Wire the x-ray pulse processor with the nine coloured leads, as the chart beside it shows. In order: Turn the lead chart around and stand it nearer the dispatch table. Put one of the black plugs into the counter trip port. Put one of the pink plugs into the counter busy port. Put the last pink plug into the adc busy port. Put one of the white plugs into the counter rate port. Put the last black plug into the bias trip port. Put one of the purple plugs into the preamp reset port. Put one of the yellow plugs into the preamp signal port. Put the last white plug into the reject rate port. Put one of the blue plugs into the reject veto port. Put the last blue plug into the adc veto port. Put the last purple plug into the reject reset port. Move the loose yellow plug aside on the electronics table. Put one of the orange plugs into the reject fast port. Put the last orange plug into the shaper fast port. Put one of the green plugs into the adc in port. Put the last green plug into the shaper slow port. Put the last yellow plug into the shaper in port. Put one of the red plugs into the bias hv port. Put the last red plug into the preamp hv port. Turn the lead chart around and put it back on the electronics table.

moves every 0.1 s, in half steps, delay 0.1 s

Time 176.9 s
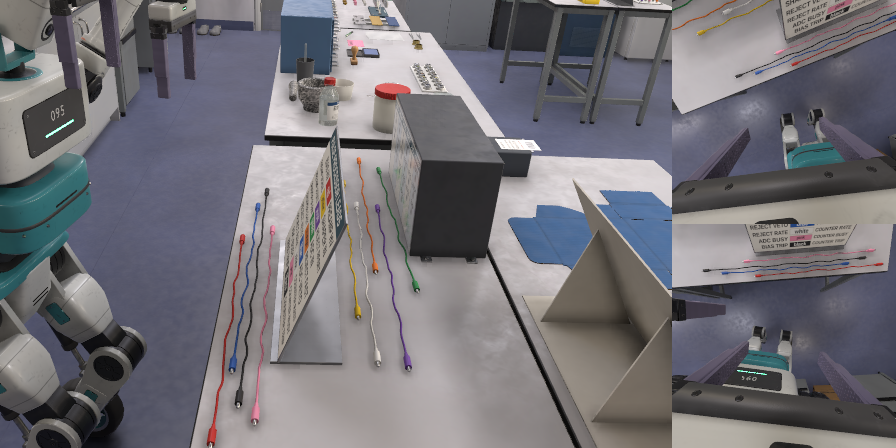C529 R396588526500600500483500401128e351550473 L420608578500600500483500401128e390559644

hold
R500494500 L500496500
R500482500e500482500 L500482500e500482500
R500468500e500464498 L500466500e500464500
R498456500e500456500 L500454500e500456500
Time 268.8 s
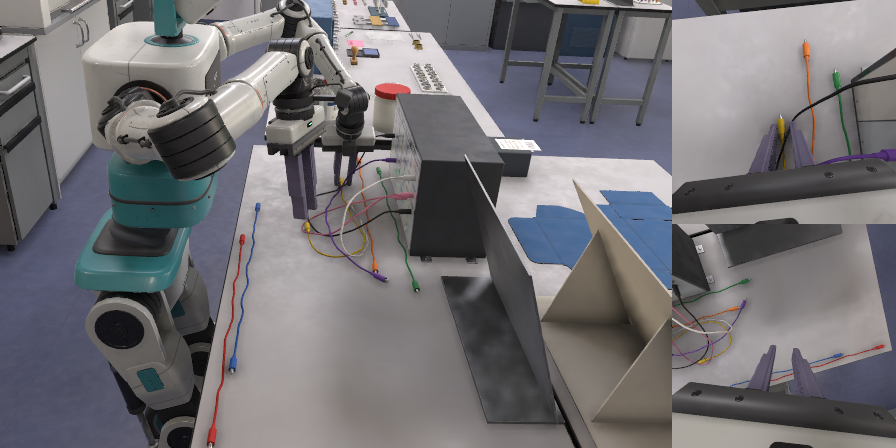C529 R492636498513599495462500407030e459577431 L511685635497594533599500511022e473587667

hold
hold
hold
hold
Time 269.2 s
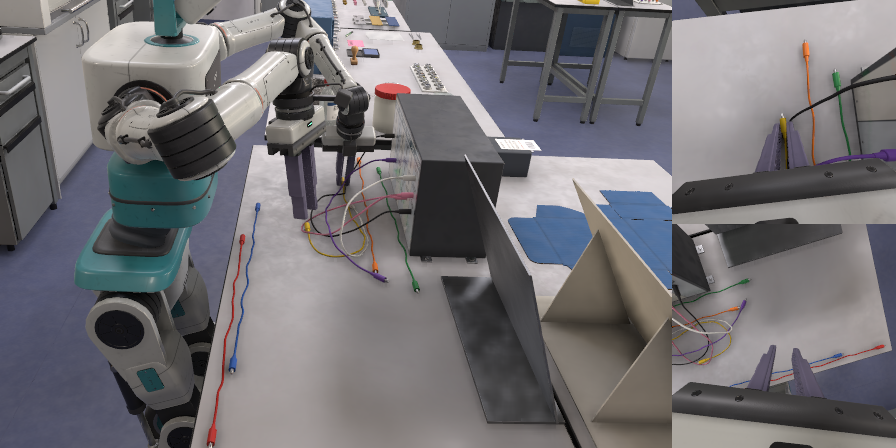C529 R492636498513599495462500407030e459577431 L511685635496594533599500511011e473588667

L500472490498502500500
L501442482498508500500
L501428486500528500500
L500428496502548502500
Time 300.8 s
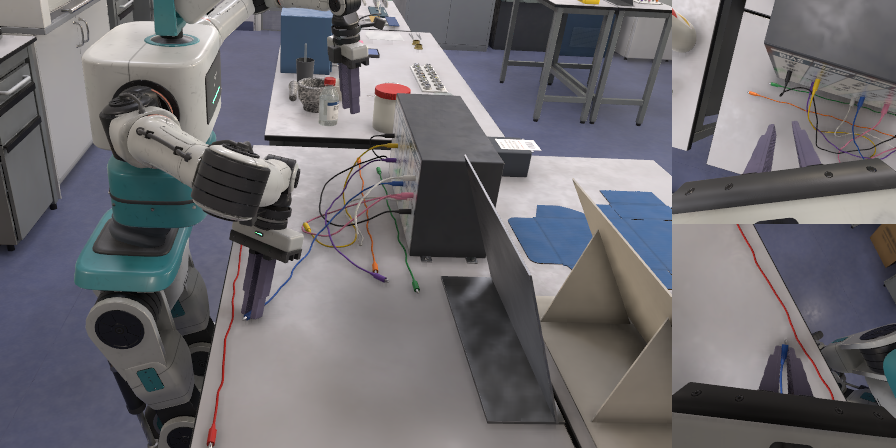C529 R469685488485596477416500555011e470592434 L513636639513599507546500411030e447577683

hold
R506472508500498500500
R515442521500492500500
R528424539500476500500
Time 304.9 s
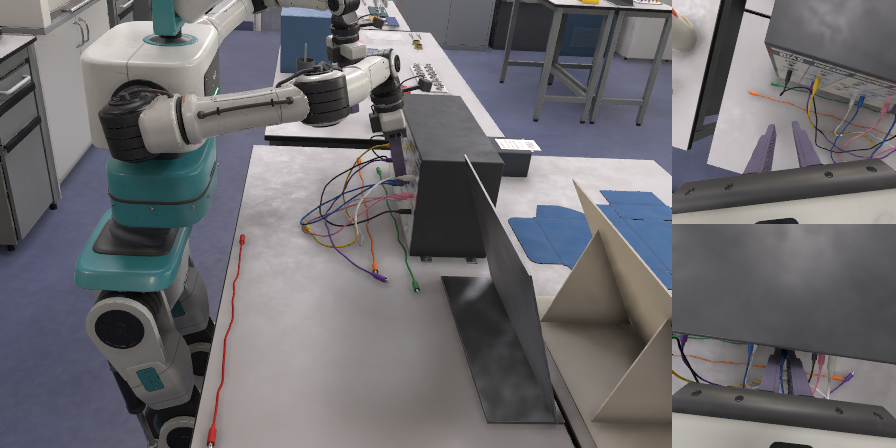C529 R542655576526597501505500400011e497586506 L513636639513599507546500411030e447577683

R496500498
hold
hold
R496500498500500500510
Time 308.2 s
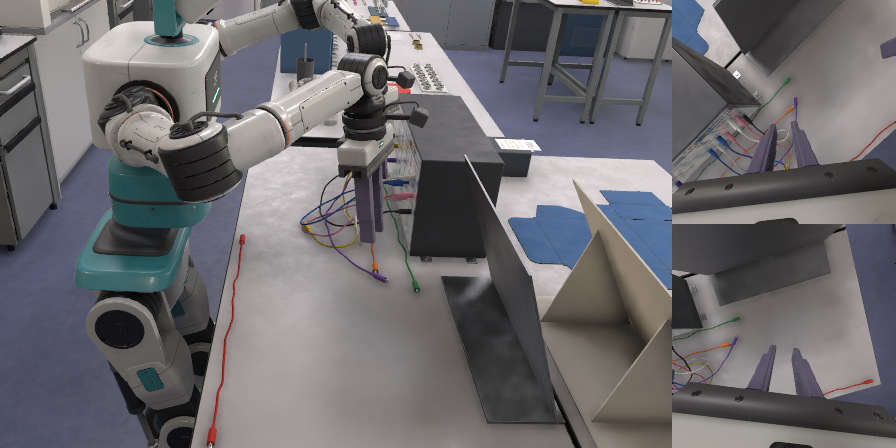C529 R520636480513599496462501407030e461584430 L526639537514598489441500419026e488571614

L507606470496542496500
R500500502 L506606494498536498500e514558505
L504588500498522498500e510546504
L504562498498510498500e506534502
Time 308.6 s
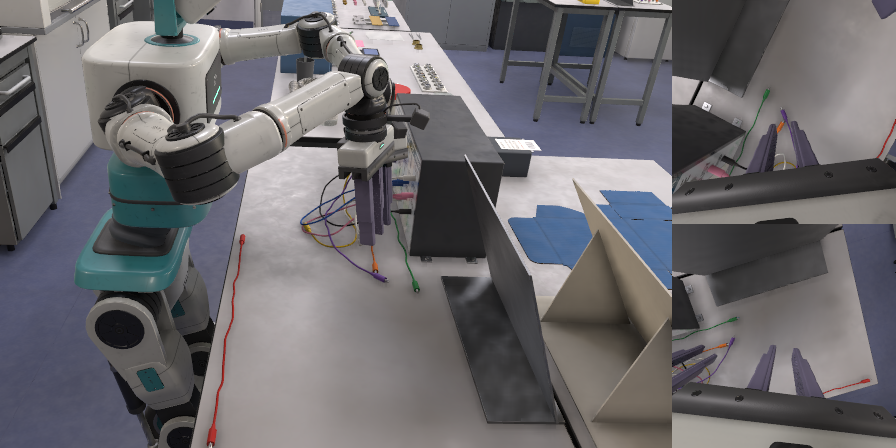C529 R520636479513599495462500407030e460584429 L527660527511598484419500441026e492585608

L504532498e502516500
L502510500
hold
hold
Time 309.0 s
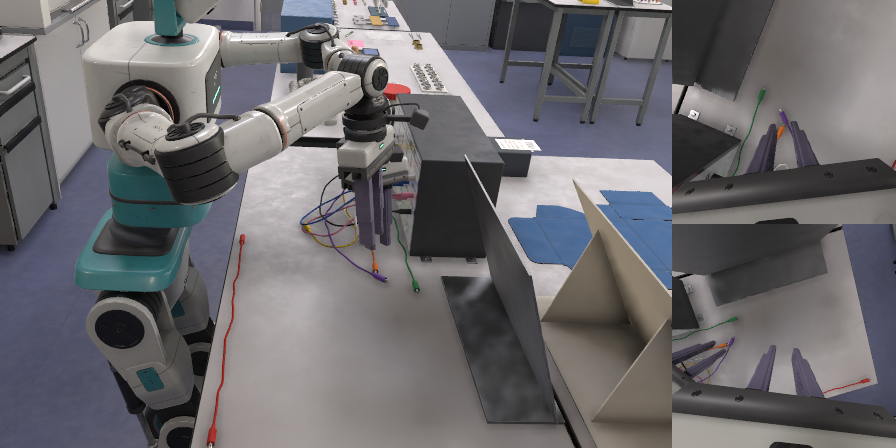C529 R520636479513599495462500408030e460584429 L527668527511598483417500445026e493589608

L504522496500496500497
L506548490500490500500
L507564486500488500500
L509564486500488500500
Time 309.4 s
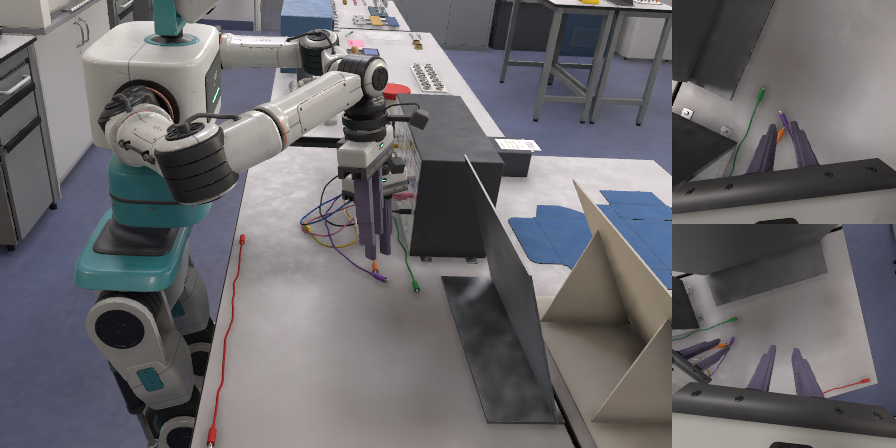C529 R520636479513599495462500408030e460584429 L528675526512598483419500441026e493592606

L506552490
L504536494
L502518498
hold
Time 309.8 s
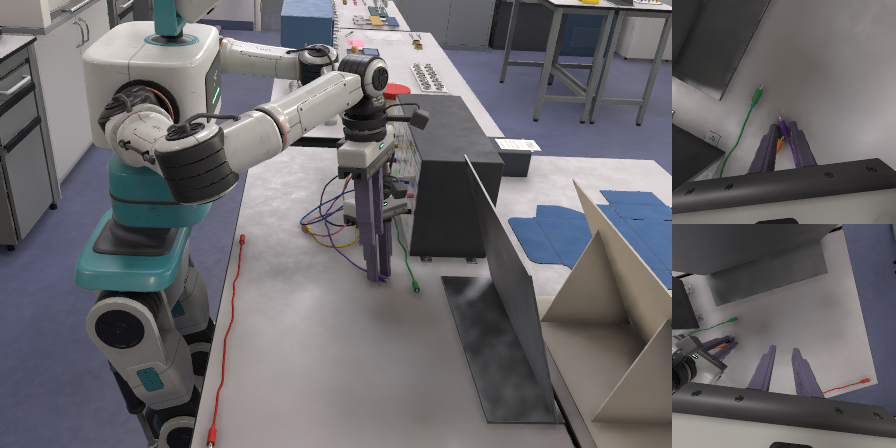C529 R520636479513599495462500408030e460584429 L530685524512598484422500438023e493600601

hold
L500500500500500500477
hold
hold
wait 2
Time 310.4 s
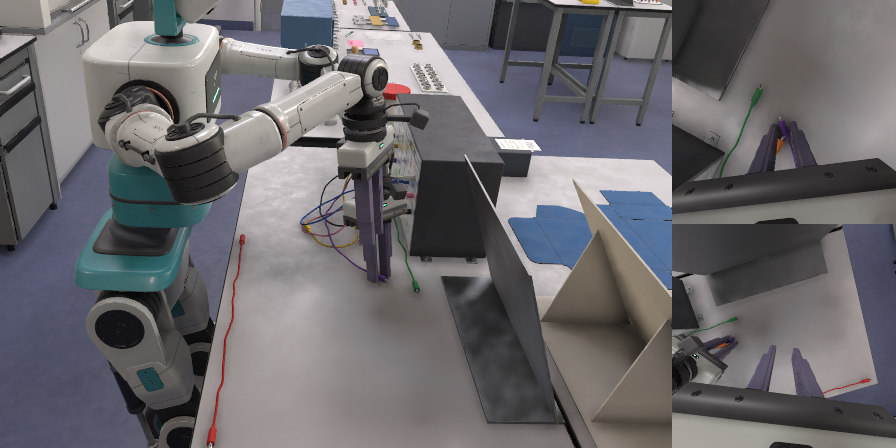C529 R520636479513599495462500408030e460584429 L530685524513598484422500438022e493600601

hold
hold
hold
L498472504e500474508
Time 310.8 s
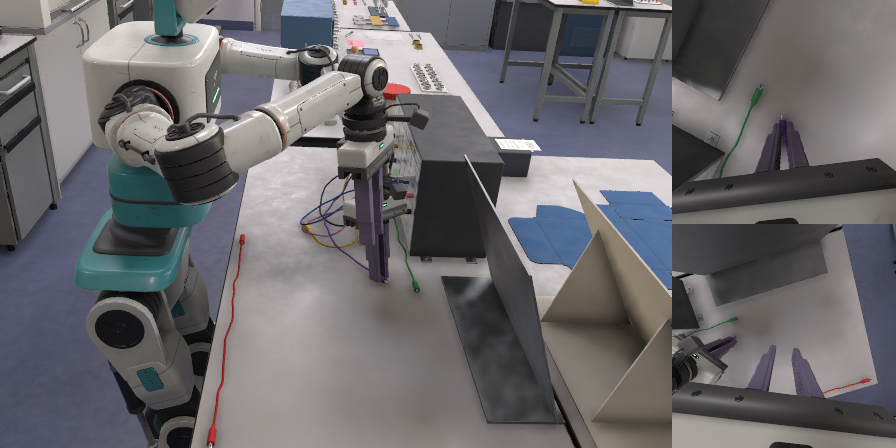C529 R520636479513599495462500408030e460584429 L530685524513598484422500438011e493600601

L494440508500496500500
L496412506500488500500
L498396504500482500500
L500388502500478500500e490432502
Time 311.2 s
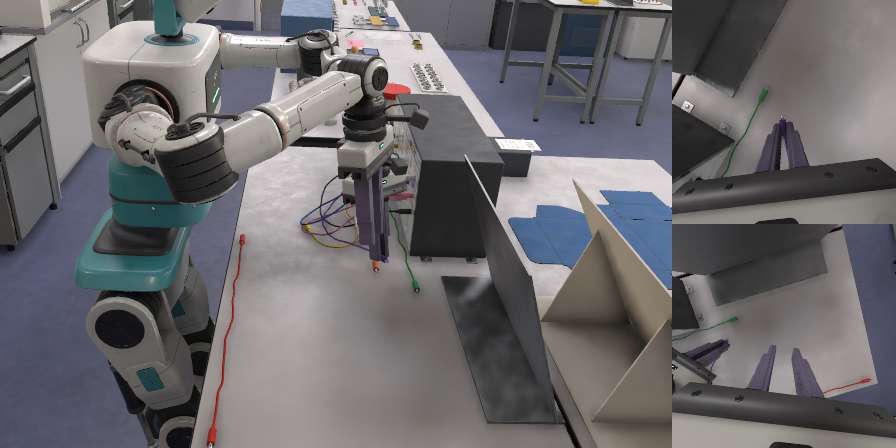C529 R520636479513599495462500408030e460584429 L529671525514598484426500433011e493592604

L500386502500474502500
L500386508502472502500
L501394524500472500500
L503424560500472500500e488448546
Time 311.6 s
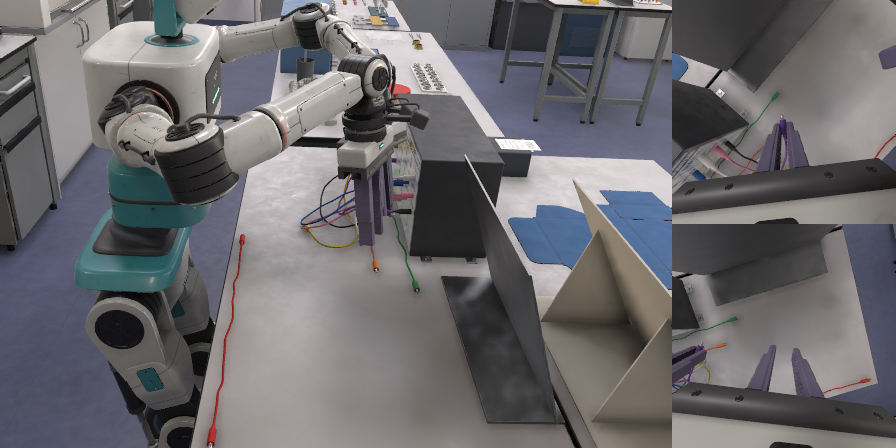C529 R520636479513599495462500408030e460584429 L529645526517598488441500419011e490578604

L508456594500470500500
L509480612500472502500
L511494617502474502500
L511500617502474502500e482490591
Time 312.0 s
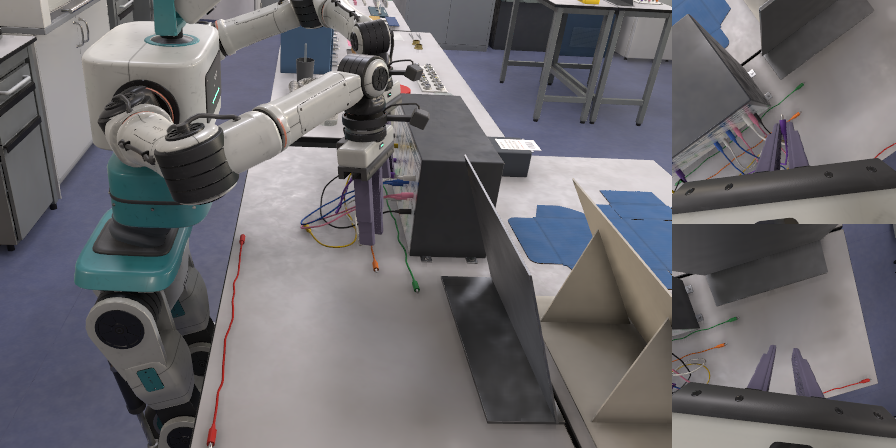C529 R520636479513599495462500408030e460584429 L530636547519598491460500409011e488570620

L509502618502474500500e476490589
L509502618500474500500e474498587
L509502618500474502500e471502581
L509510614502474502500
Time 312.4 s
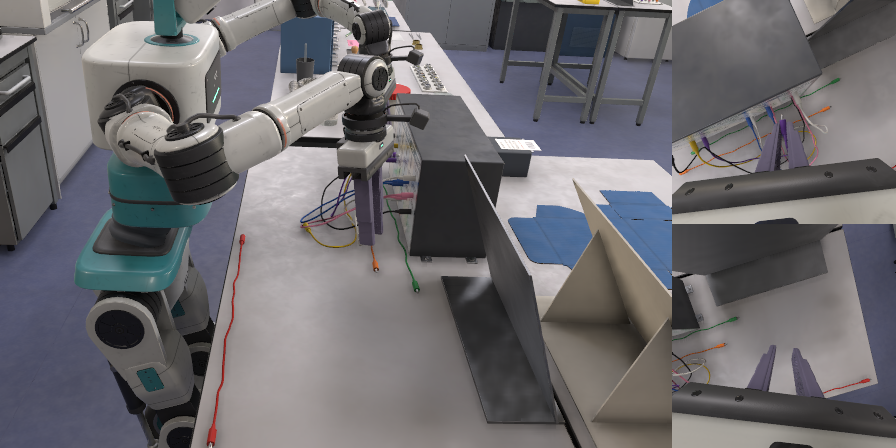C529 R520636479513599495462501408030e460584429 L533637573521598495479499402011e483569640

L507526606502472500500
L507554572502472500500
L506580536502476502500e503526512
L512574511502486500500
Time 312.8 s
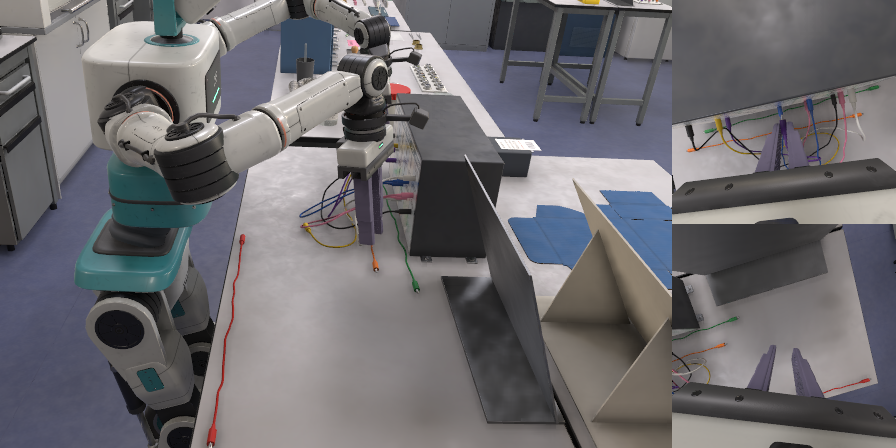C529 R520636480513599495462500408030e460584429 L534645593521598500500500400011e477572654

L516552501500494500500
L512524501
L504508500
L500500500500500498500
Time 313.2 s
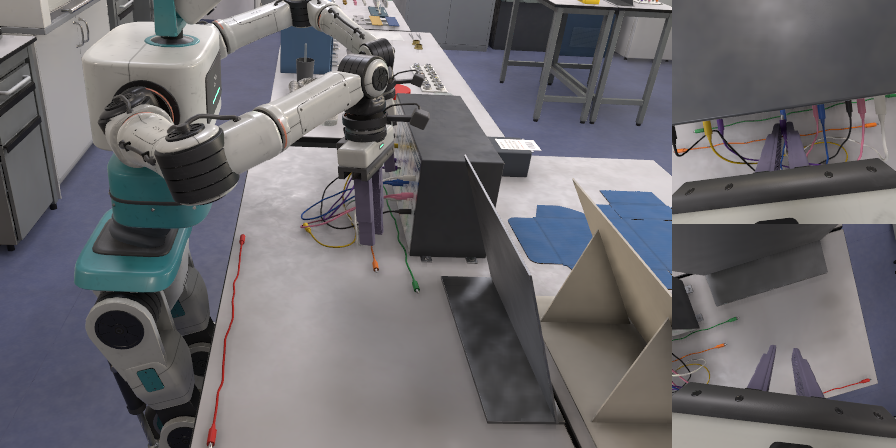C529 R520636479513599495462500408030e460584429 L537655594520598501504500400011e480577653

hold
hold
L506500498
L512500499
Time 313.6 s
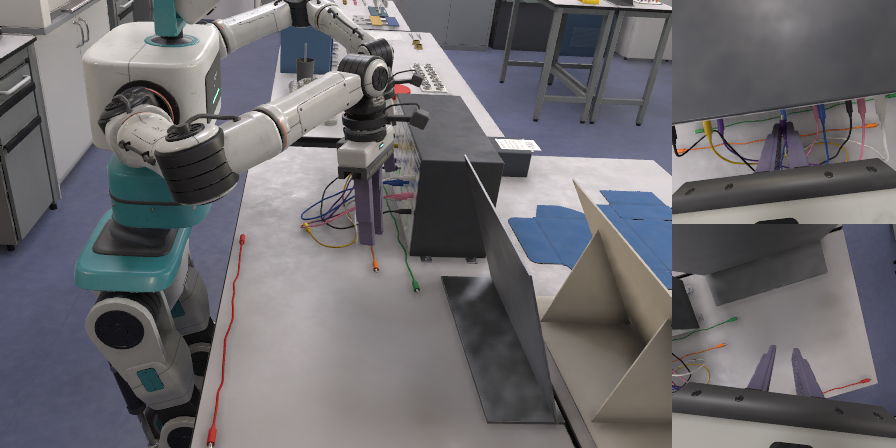C529 R520636479513599495462500408030e460584430 L537655594521598501504500400011e480577654

L516500499
L520500501
L522500501
L526500501
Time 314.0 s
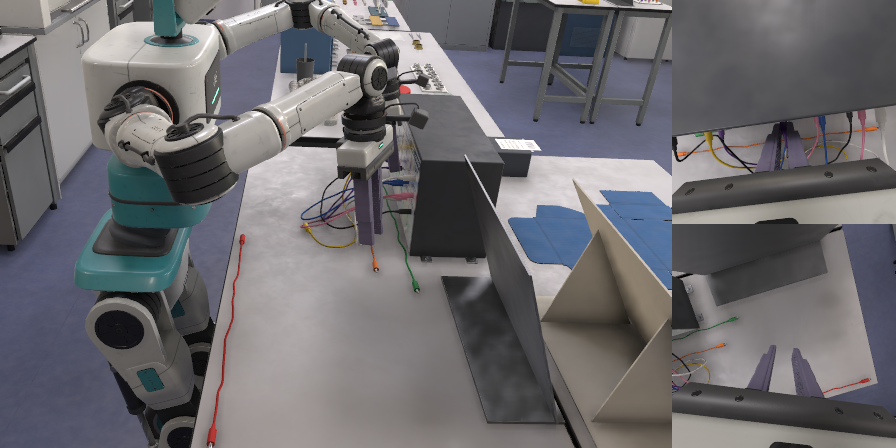C529 R520636479513599495462500408030e460584430 L540655593520598501504500400011e481578652

L528500501
L526502501
L514500501
L508500500
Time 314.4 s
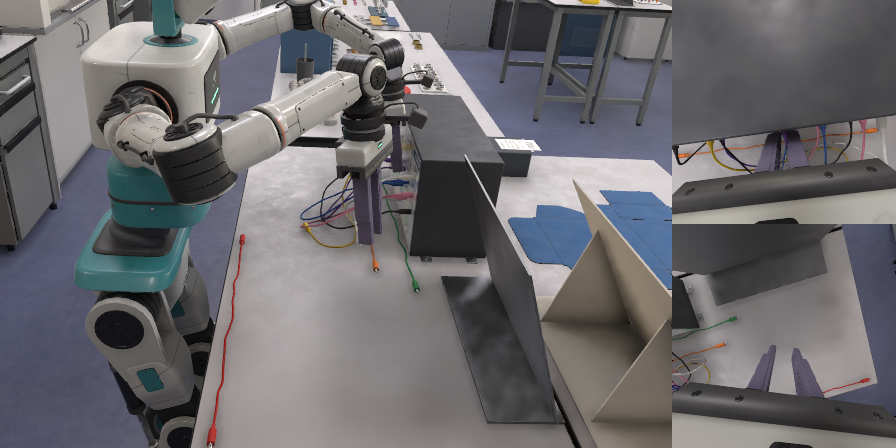C529 R520636479513599495462500407030e460584430 L541655594519598501504500400011e482578650

L502500500
L496500500
L494500500
hold
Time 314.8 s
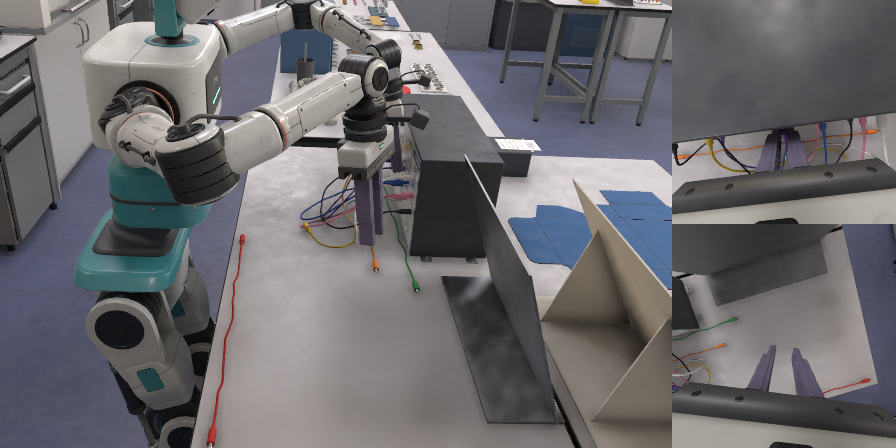C529 R520636479513599495462500408030e460584429 L541655594521598501504500400011e481578652

hold
L496500498500500502510
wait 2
L494500500
hold
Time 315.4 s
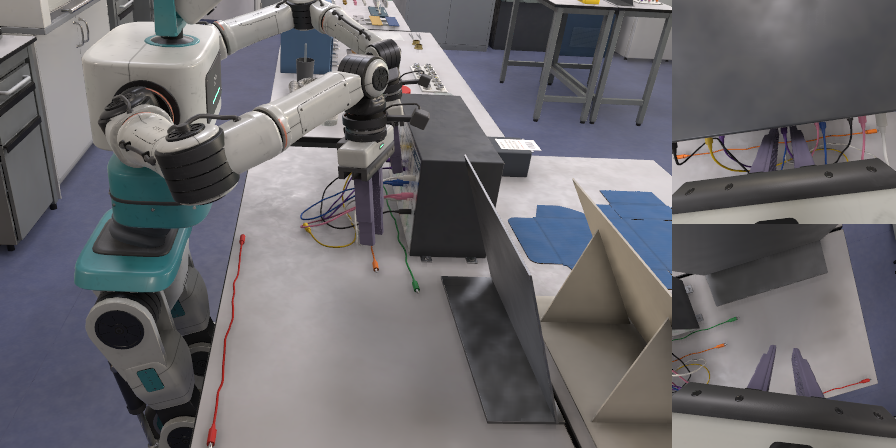C529 R520636479513599495462500408030e460584430 L541655593521598501504500400021e481578652

hold
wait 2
L496468500e494480500
L488436495500502502500e490466498
L477418477500508508500e495464484
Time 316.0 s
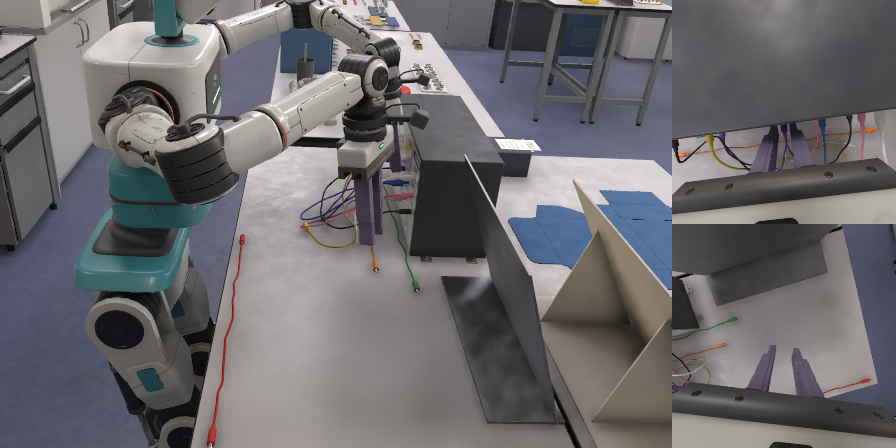C529 R520636479513599495462500408030e460584429 L540652594521598501504500400021e481576652

L466422455499512514500e503466466
L449450426501512516500
L432482405501512514491
L424498397501512514500
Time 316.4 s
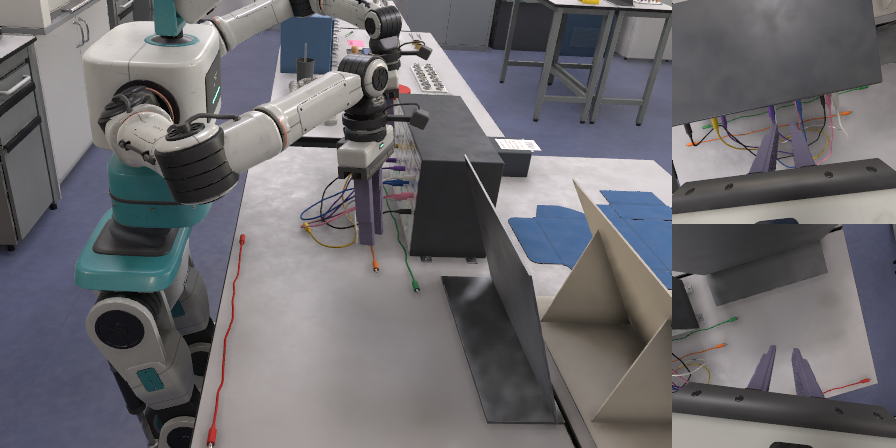C529 R520636479513599495462500408030e460584429 L532637584513599500497500400021e481569646

L424502397501510514500e519490429
L426506397501510514500e517492423
L428514399499512516500e517504423
L443550422499514516500e521526435
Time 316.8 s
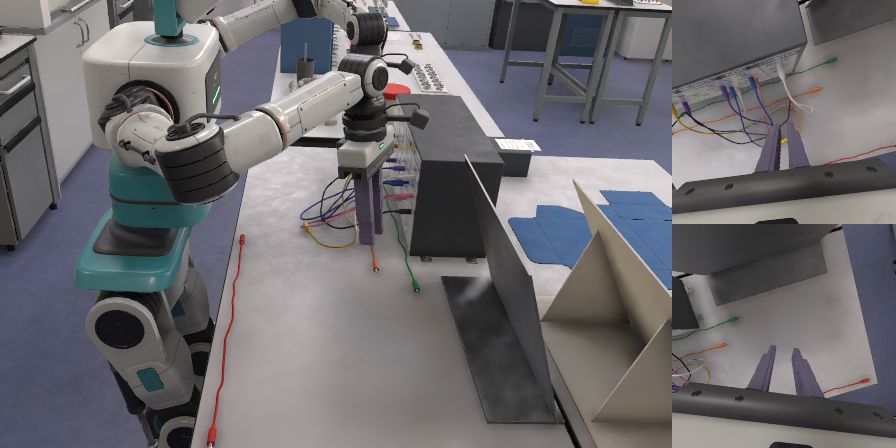C529 R520636479513599495462500408030e460584430 L516637561502600501488501401012e485567630

L462588446501514516500e524548447
L481608473501512516500e526564463
L494608492501510512500e521566481
L500588502500506506500e514552491
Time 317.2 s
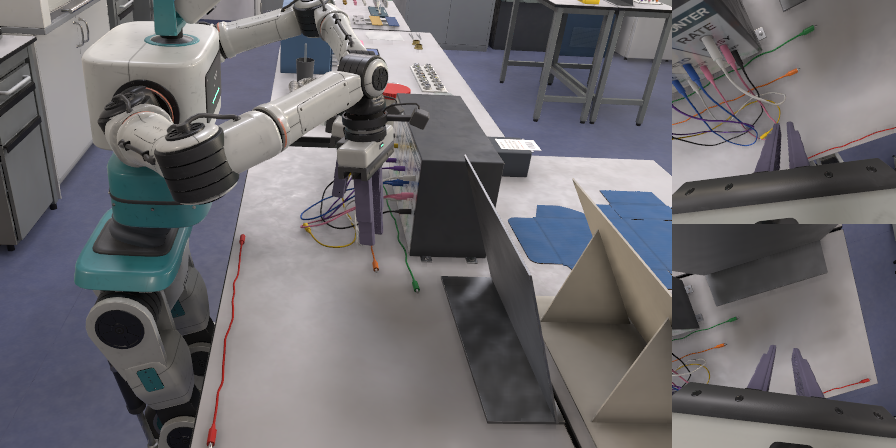C529 R520636479513599495462500408030e460584430 L507654548490599503478501402012e490576617

L498562502500504504500e508536494
L498532502e504518496
hold
hold
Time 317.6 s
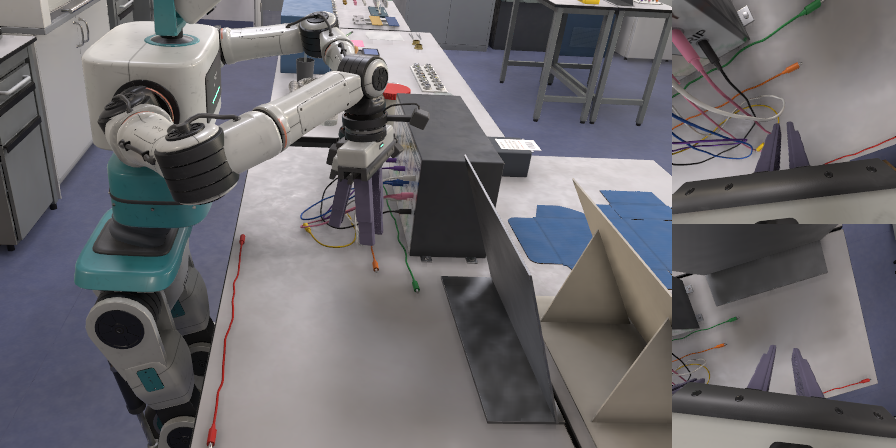C529 R520636479513599495462500408030e460584429 L506668548486599504475500403012e492585615

hold
hold
L498526504
L494554508
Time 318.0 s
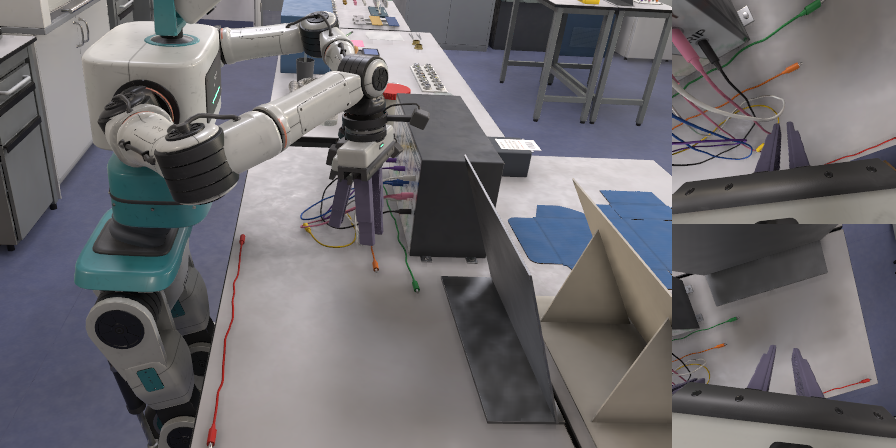C529 R520636479513599495462500408030e460584429 L506669548486599504475500403012e492585615

L493564512
L495560514
L495552514e502518506
L497538514
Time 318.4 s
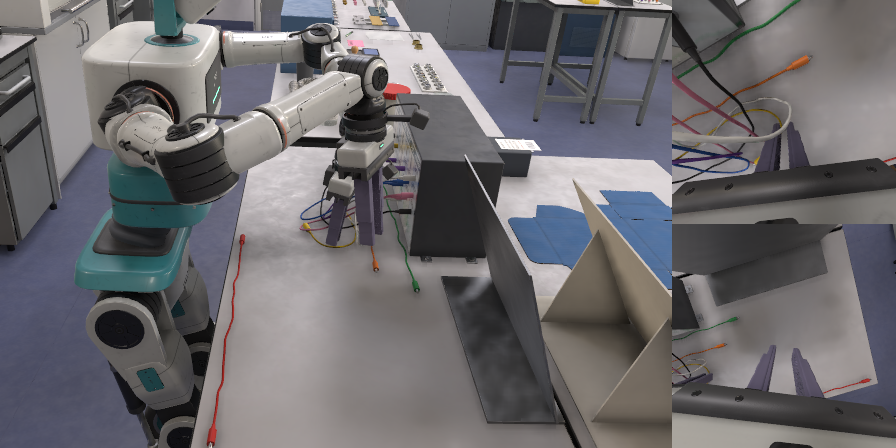C529 R520636479513599495462500408030e460584429 L505682551486599504475500403012e493592617

L500518508
hold
hold
L500502500500500500488
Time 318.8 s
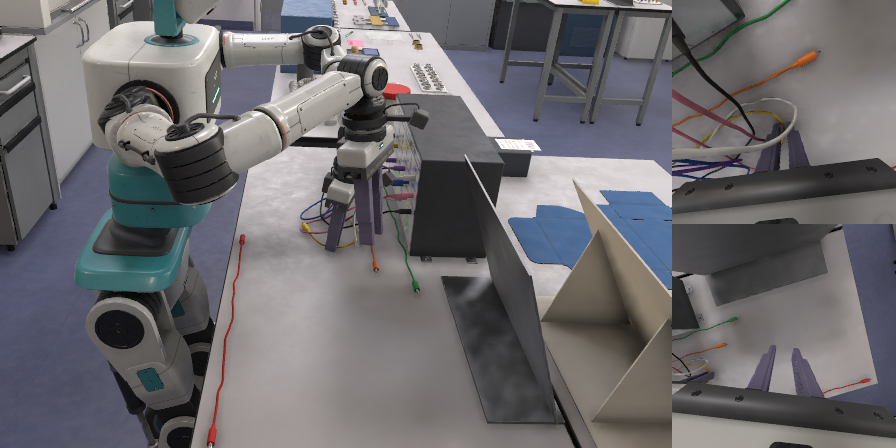C529 R520636479513599495462500408030e460584429 L505686552486599504475500403012e493593617

hold
hold
hold
hold
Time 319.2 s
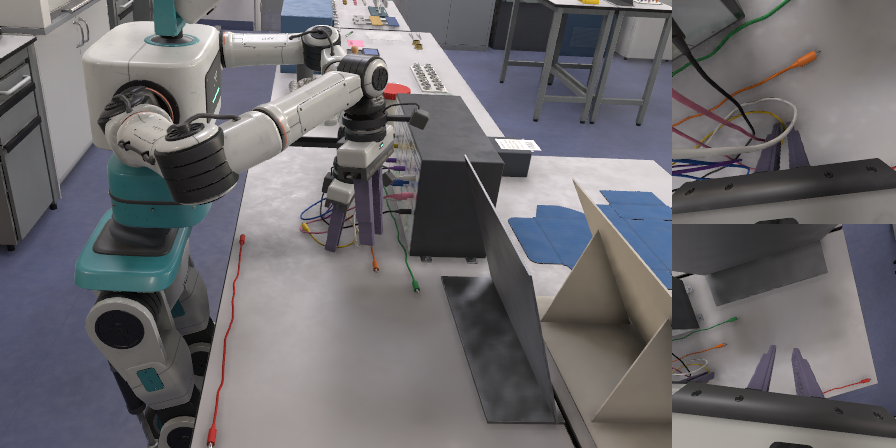C529 R520636479513599495462500408030e460584429 L505686552486599504475500403009e493593617

hold
hold
hold
L485496485500490500500
L467490473500480500500
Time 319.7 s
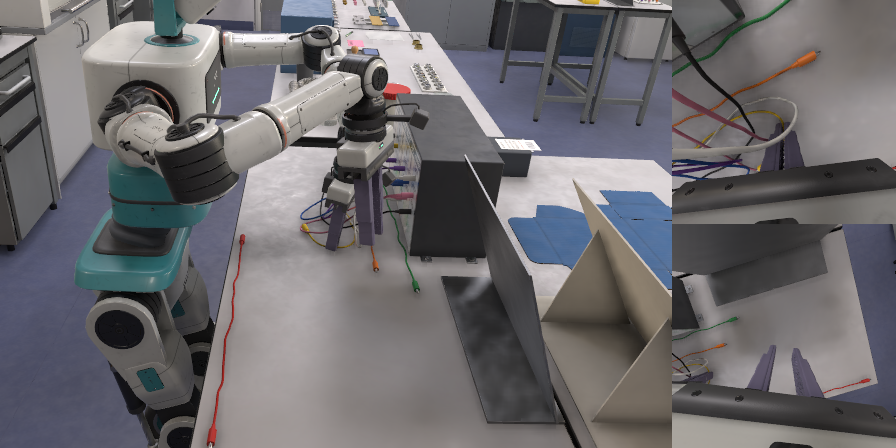C529 R520636479513599495462500408030e460584429 L505686552486599504475500403003e493593617

L457486468500474500500
L451488472500468500500
L453492484500464500500
L456494500498464502500
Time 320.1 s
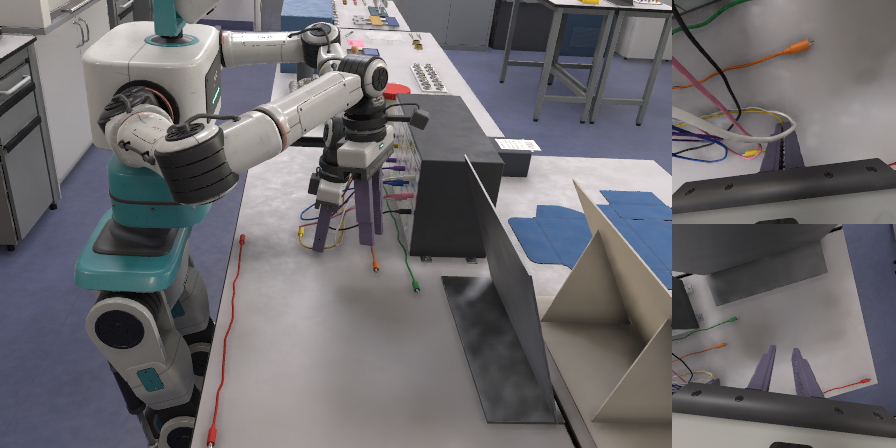C529 R520636479513599495462500408030e460584429 L496683546486599501494500400003e493591615

L458496508498464502500e497480522
L457498512500464500500
L459500520500464500500
L465498529500464502500
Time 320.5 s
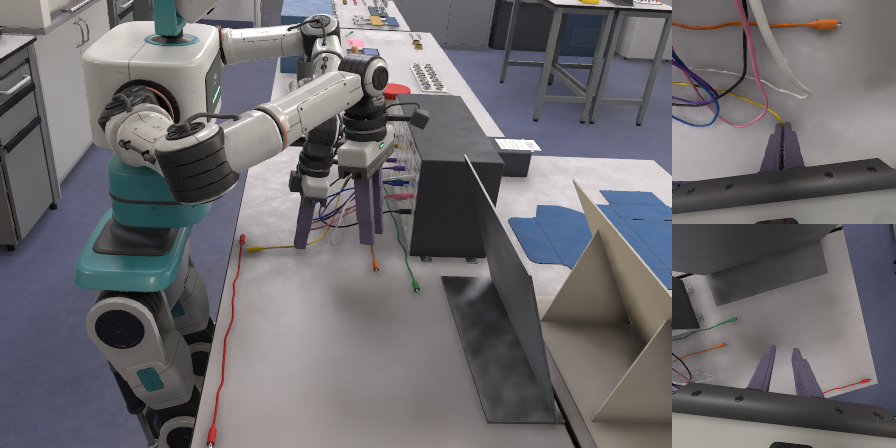C529 R520636479513599495462500407030e460584429 L486683547487599497522500402003e493586619

L468498543500464502500
L472498557500464500500
L471498565500464500500
L475498573502466502500e477476565
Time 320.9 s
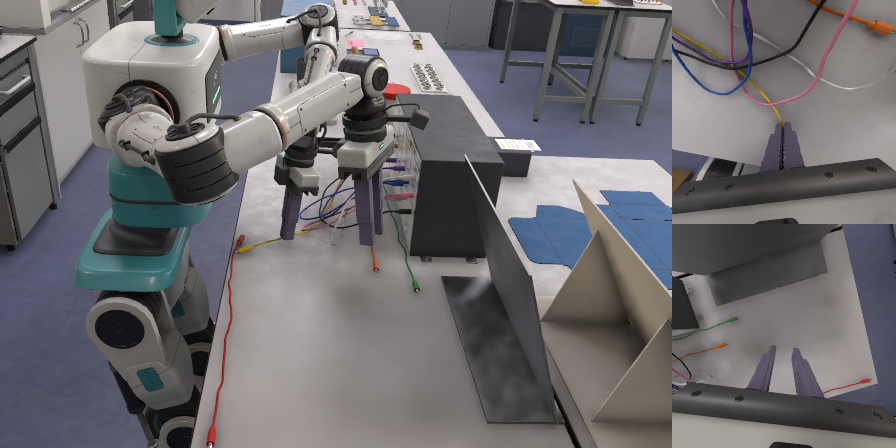C529 R520636479513599495462500408030e460584429 L479682556488599493548499412003e491583629

L481500579502472502500
L486500583502478502500
L490500586500484502500
L494500588502488500500
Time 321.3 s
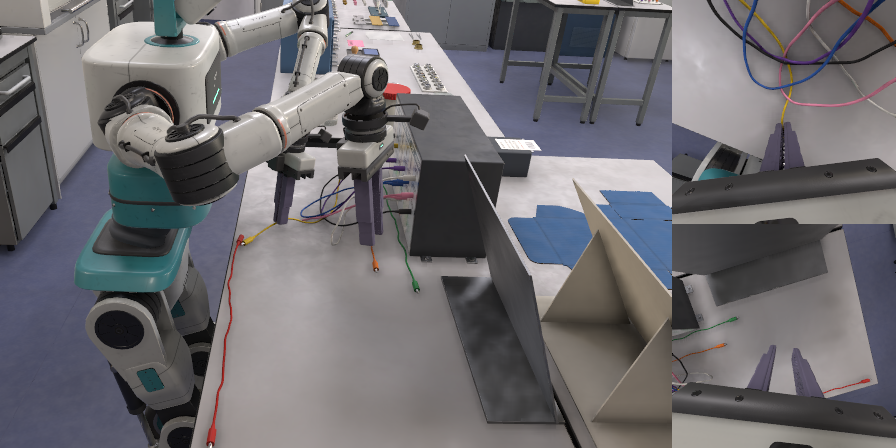C529 R520636479513599495462501408030e460584429 L474682574490599490566500425003e484579646

L494500588502490500500
L494500586502492500500e436522589
L496500586502492500500e424544595
L494502588502490500500e410552592
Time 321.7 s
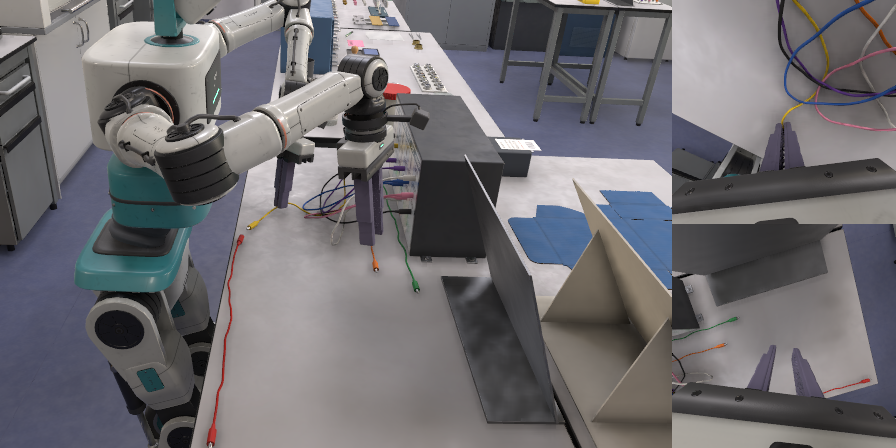C529 R520636479513599495462501408030e460584429 L473682593491599489572499431003e471581667

L494502588502490500500e400544582
L496500586502490500500e399540564
L496500588502490500500e396540550
L498502590502492500500
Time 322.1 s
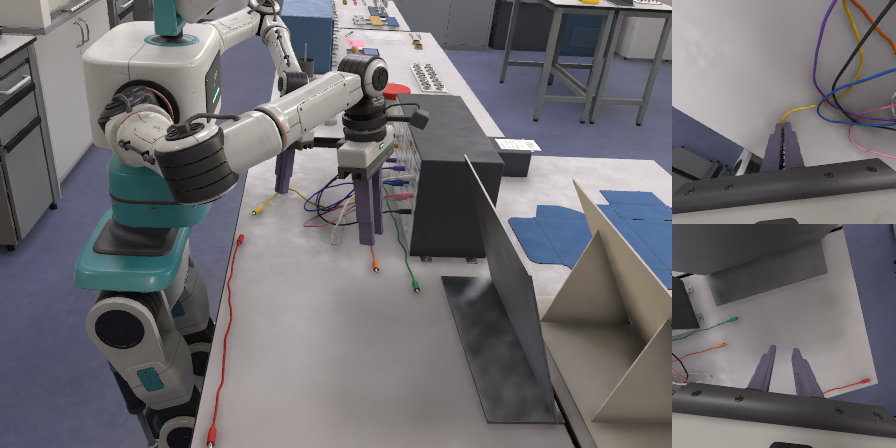C529 R520636479513599495462501408030e460584429 L472682612491599488577499437003e449592685

L500502588502494500500
L502502586502496502500
L504504586502496500500
L504504588
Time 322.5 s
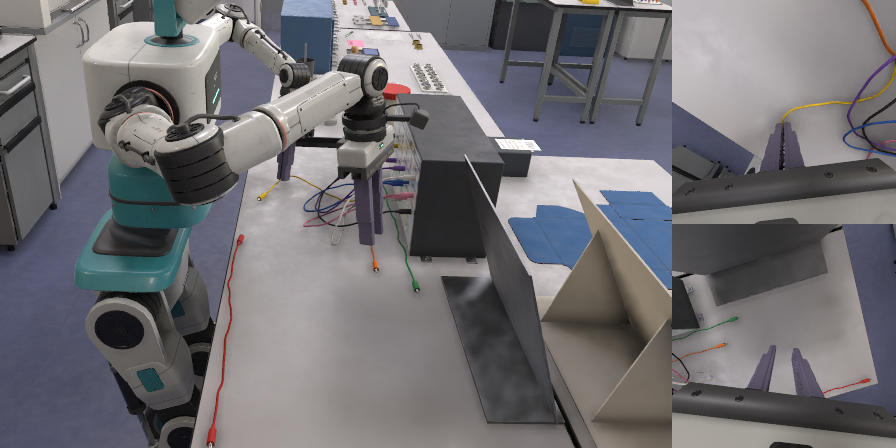C529 R520636479513599495462501407030e460584429 L472682632492599488580500441003e427598692

L502504588502498500500
L504504586
L504506586502498500500
L504504582
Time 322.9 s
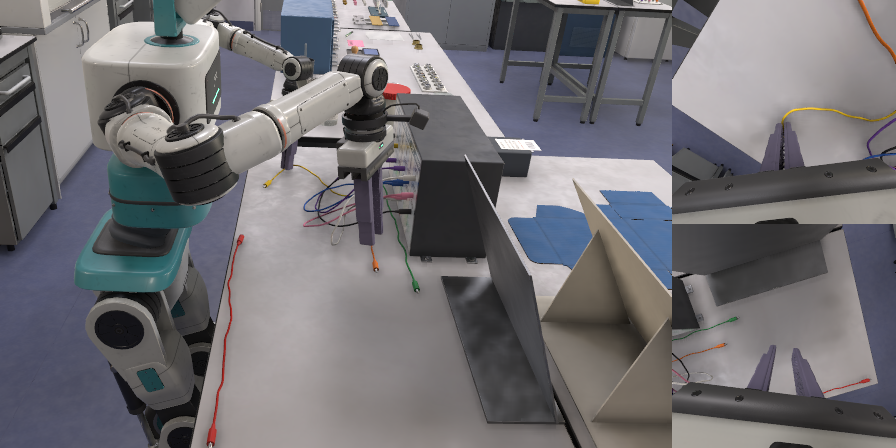C529 R520636479513599495462501408030e460584429 L473683651492599488582499442003e412603693

L503504568502498500500
L502502550
L501500526
hold
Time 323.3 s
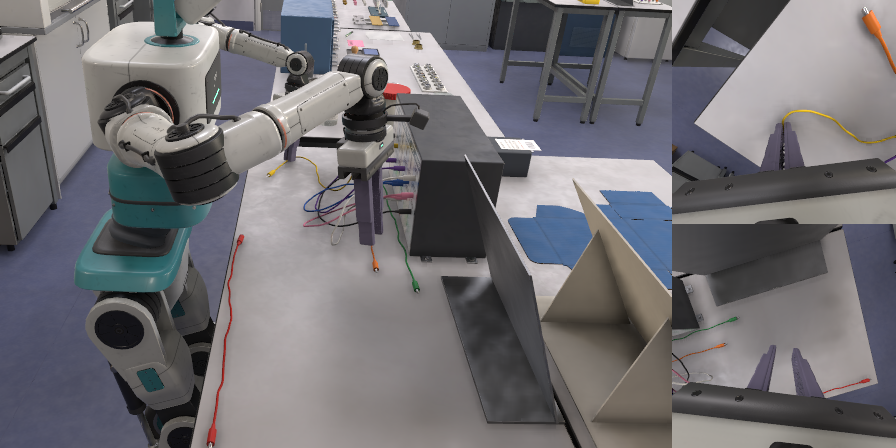C529 R520636479513599495462500408030e460584429 L473684666492599488582500443003e407604692

hold
hold
L500500500500500500518
hold
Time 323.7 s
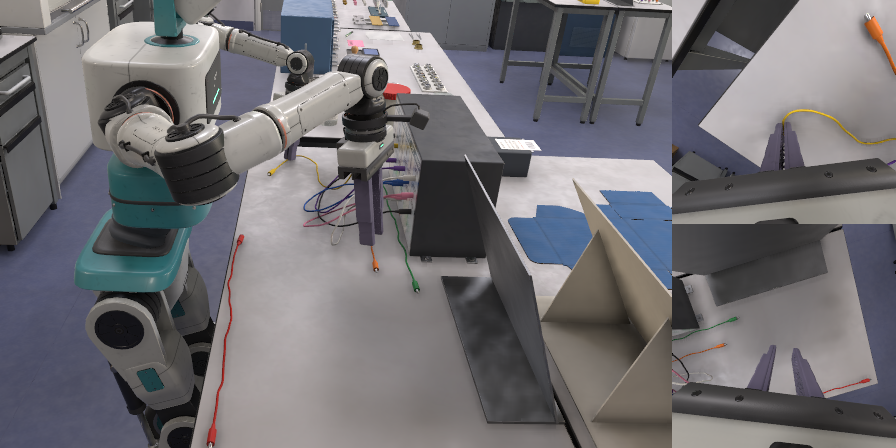C529 R520636479513599495462500408030e460584430 L473684667492599489582500443003e407604692

hold
hold
hold
hold
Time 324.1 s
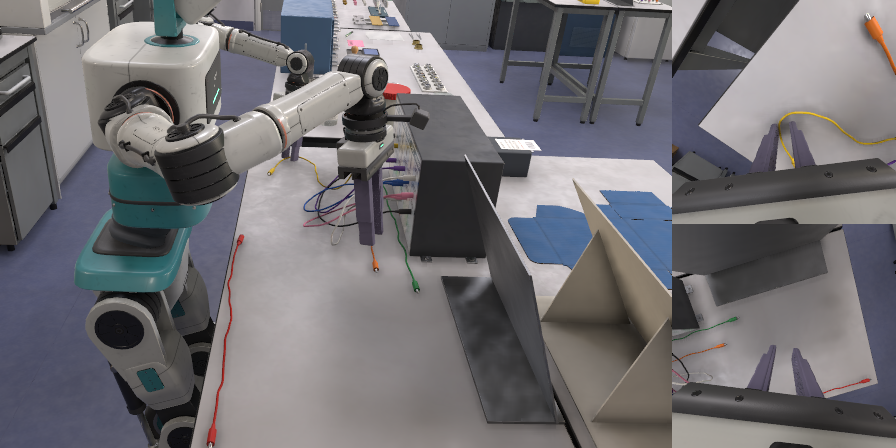C529 R520636479513599495462500408030e460584430 L473684667492599489582500443021e407604692

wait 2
R503500526500508500494 L504474498
R508500556500518500500 L508446492502504498500
R510502583498526500500 L513432469504512496500
R514502597500530500500 L516428443508518494500
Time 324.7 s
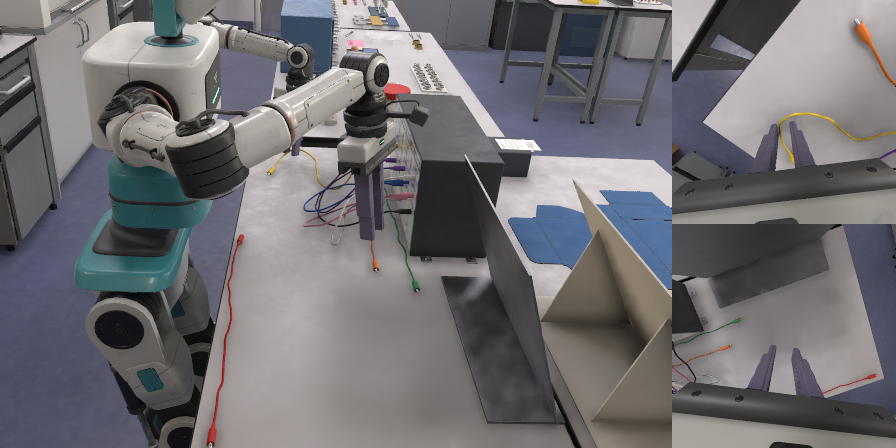C529 R521636485513599494456500410023e465583433 L474678666493599489582500442021e407604692

R516502605500532500500e569470575 L519426427510522492500
R513504609500534500500e565470583 L521426421510524492509
R513502611500534500500e560476591 L521430419508524492500
R513504609502534498500e552482594 L522432415506524490500
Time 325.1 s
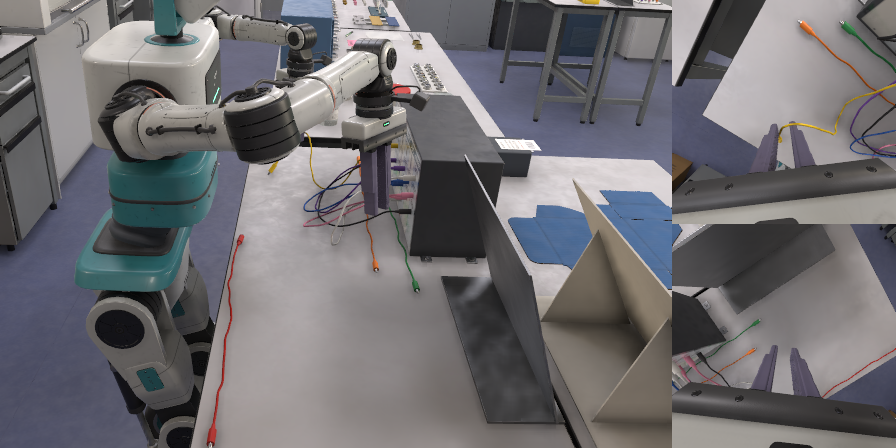C529 R524637508510599490435499424024e480577450 L478661651497600498571500430021e417599693

R513516607502536498500 L522434413506522490500e583440484
R514532597502538498500 L522436413506522490500e585428474
R509564568502540498500 L524438417506522490500e579434469
R504590538502540498500 L521444423504522490500e570442465
